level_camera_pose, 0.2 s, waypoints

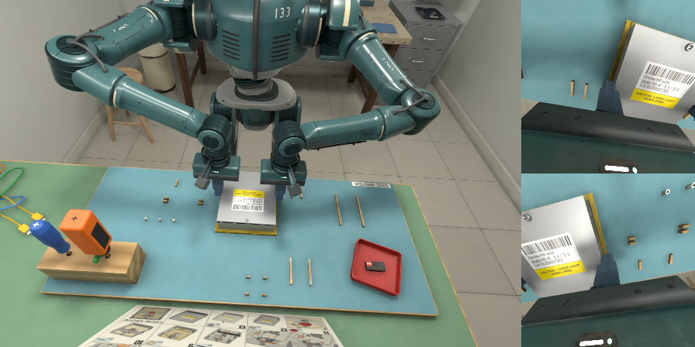R -92 591 430, -5 100 -2, -100 -5 3, 0. L 75 596 422, 0 100 -1, -100 0 2, 0. Base. Camera 662, 3 77 64, 100 -4 0
R477648357495600498400495503000 L519649355500600499400500502000 B500500500

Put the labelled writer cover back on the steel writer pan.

R479648357498600498400498503000 L517649355497600498400497502000
